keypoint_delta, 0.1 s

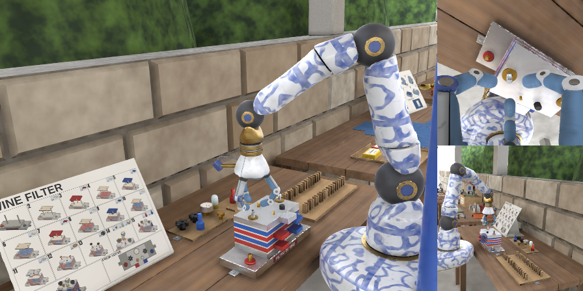R 67 471 1033, 0 100 0, 63 0 77, 40, tips 0 -28 132, 24 14 133, -24 13 132. Base. Camera 630, -1 28 96, 100 5 0

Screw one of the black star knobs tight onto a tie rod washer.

R501480500497501497503500504t500500500i500500500m500500500 B500500500
